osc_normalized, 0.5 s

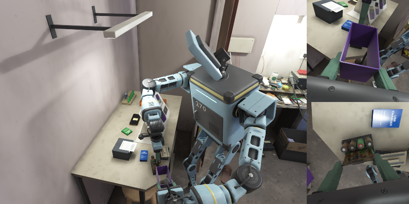R 468 10 129, 0 2 -100, -32 -95 -2, 68. L 530 207 143, -27 -82 -50, -95 32 -1, 59. Base. Camera 833 641 973, -40 -73 -55, -87 49 -1

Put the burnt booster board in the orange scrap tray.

[0.228, -0.487, 0.349, 0.019, -0.082, 0.166, -0.07, 0.000, 0.000, 0.000, 0.000, 0.000, 0.000, 0.09, 0.000, 0.000, 0.000]
